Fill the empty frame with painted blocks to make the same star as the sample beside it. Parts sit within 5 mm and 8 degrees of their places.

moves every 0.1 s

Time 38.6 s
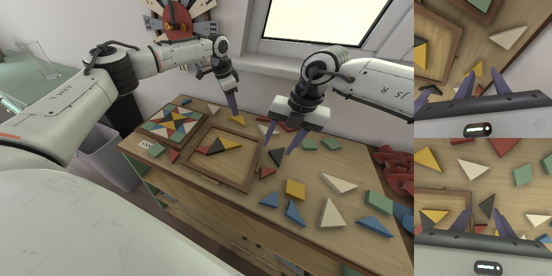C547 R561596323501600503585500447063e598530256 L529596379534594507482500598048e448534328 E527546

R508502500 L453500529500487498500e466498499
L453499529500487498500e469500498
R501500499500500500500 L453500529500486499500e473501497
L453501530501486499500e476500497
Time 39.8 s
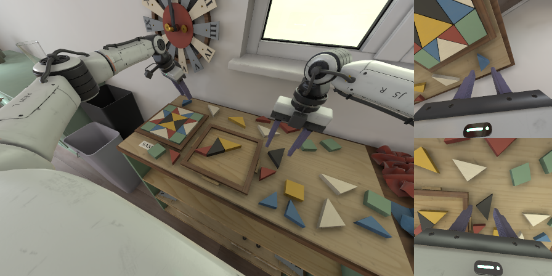C547 R562598323500600500584500446063e598532256 L474597413531591528433500574048e423538325 E527546

L494501504e499499500
hold
L500498501
hold
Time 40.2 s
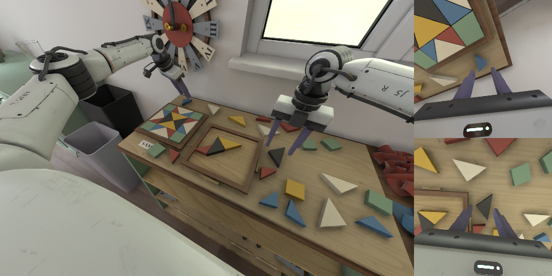C546 R562596323500600500584500446063e598531256 L473596414531591529432499573048e423536325 E527546

R500501500
R500506500
R500512500
R500515500
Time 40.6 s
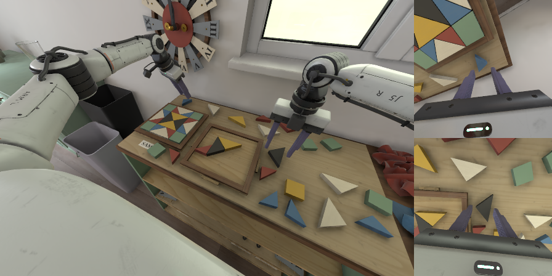C546 R562600323500600500584500446063e598532257 L473596414531591529432499573048e423536325 E527546

R500514500
R500510500
R500506500
hold
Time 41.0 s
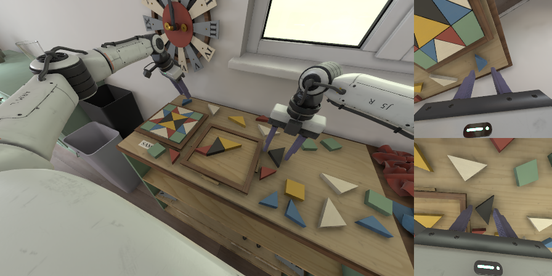C546 R562604323500600500584500446063e598535257 L473596414531591529432499573048e423536325 E527546

R500501500
R500500500500500500480
hold
hold
hold
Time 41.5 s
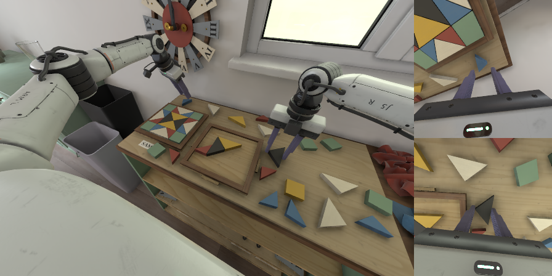C546 R562604323500600500584500446048e598535257 L473596414531591529432499573048e423536325 E527546

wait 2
R500499500
R500494500
R500488500
R499482500
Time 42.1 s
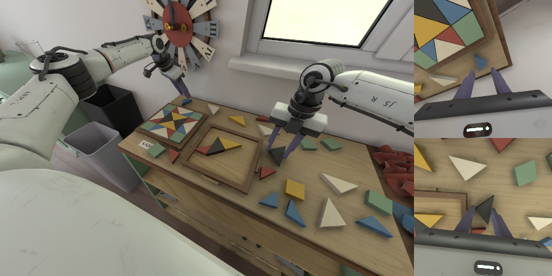C547 R562601323500600500584500446048e598533257 L473596414531591529432499573048e423536325 E527546

R496480500
R486484500500499500500
R476491500
R464497499500498499500
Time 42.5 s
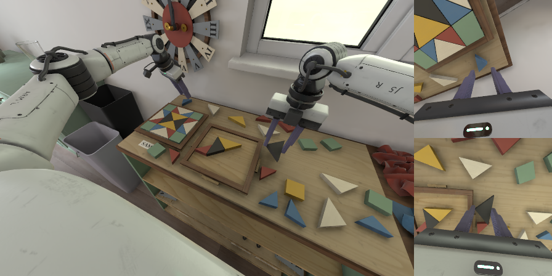C546 R557595323500600500585500447048e595530258 L473596414531591529432499573048e423536325 E527546

R455499499500497500500
R449500499500496500500
R449501498500496500500
R453503498500497501500
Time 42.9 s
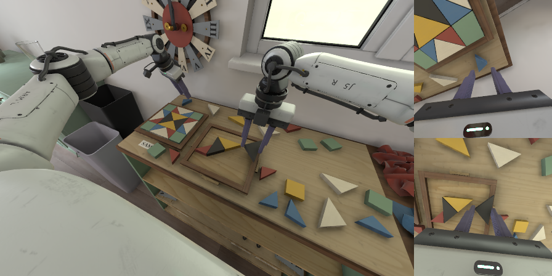C547 R536595322501600500588499452048e583530265 L473596414531591529432499573048e423536325 E527546

R460503499500498501500
R471503500500498501500
R482503500
R492502500
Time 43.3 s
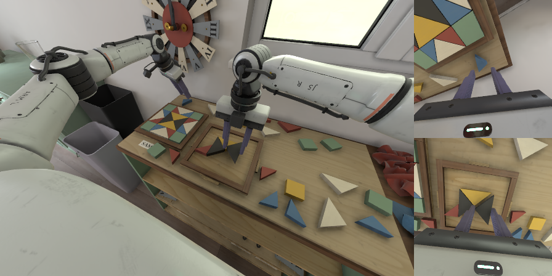C547 R522596322500600500589500454048e575530268 L473596414531591529432499573048e423536325 E527546

hold
hold
R501502500 L499506499
R501505500 L498511499
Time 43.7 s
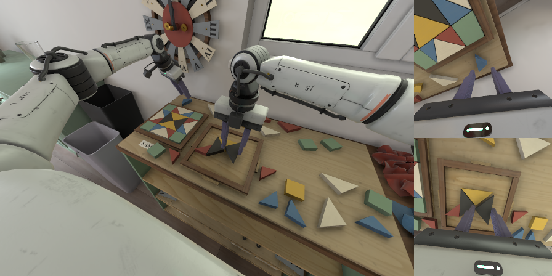C546 R522596322499600500589501454048e574531268 L473597414531591529432499573048e422536325 E527546

R501508501 L499514500
R500508501500500499500 L500513500
R500507501 L500509500
R500506501500500500510 L500506500500499500480
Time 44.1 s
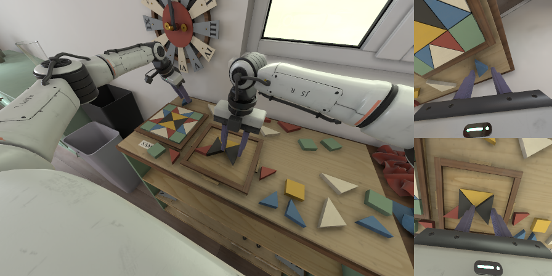C547 R522600323500600500589500454048e574532269 L472603414531591529432499573048e422539325 E527546

R500504501500500500508
hold
hold
hold
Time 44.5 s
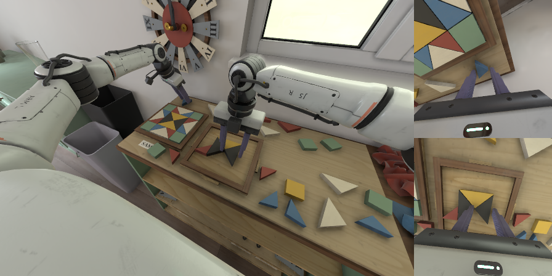C546 R522601323500600500589500454056e574533269 L473603414530591529431499573033e422539325 E527546

hold
R500499500 L500499500
R500497500 L500494500
R501494498 L500488499
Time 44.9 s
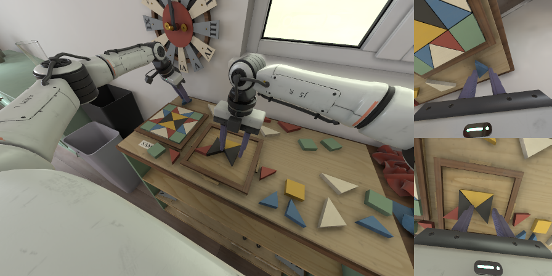C547 R522600323500600500589500454056e574532269 L473602414530591529431499573033e422539325 E527546

R505491493500498500500 L500482498500501500500
R510489486500495500492 L501480496500503500500
R517492476500491500500 L505484489500509500500
R523496467500488500500 L510491481500516500500
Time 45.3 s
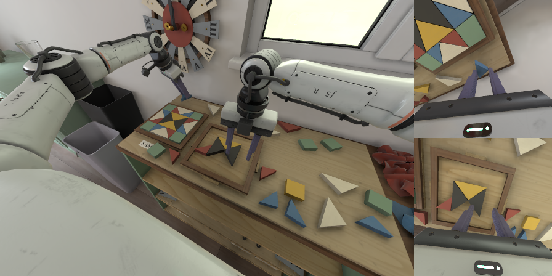C547 R528596315500600501593500463056e581530266 L474594410533591526439499579033e421536325 E527546

R527498461500486500500 L515497470499524500500e491498497
R530499458499485500500 L519499462499530500500e490498495
R531500457498485500500 L520500458500534500500
R530501456498484500500 L521500455499535500500
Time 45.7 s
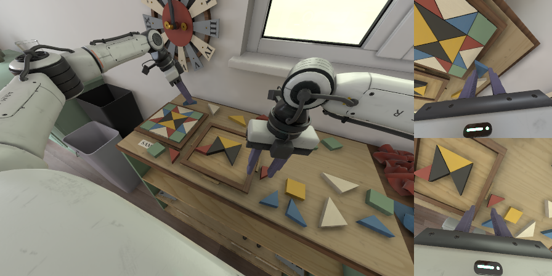C547 R540595297500600501599500484048e599529255 L482593394541591509480499598033e416535323 E527546

R530500456499484500500 L521500455499535500500
R530500457499485500500e534500464 L521500455499536500500
R528501461499486500500e528498465 L522500455500536500500
R523502467499488500500e522501469 L522501456500535500500
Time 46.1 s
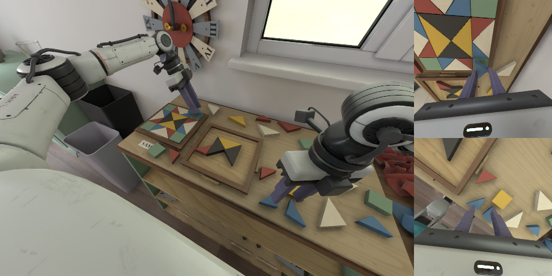C546 R552596279500600501600500506048e614530239 L491594374540591487533499594033e418537324 E527546

R516502476499492500500 L521501456499535500500
R510501486499495500500 L521500456499536500500
R505500493499497499500 L522500456500536500500
L521501456500534500500e522499506
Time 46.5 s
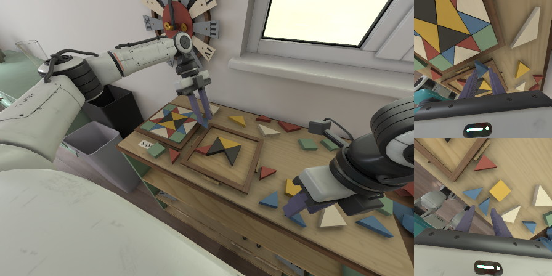C546 R556596273500600500599500513048e619531232 L500594355527591468577500564033e425538326 E527546

R500500500 L519503460499531500500e521498504
L516504466499527500500
L511504476500519500500
L507503486500511500500
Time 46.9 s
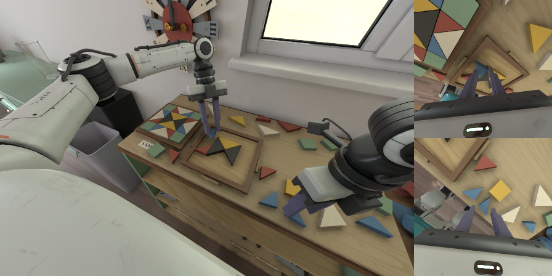C547 R556596273500600500599500513048e618531232 L506595342514591460594500533033e433537328 E527546

L503501494499505499500
hold
L500500500500500500500
hold
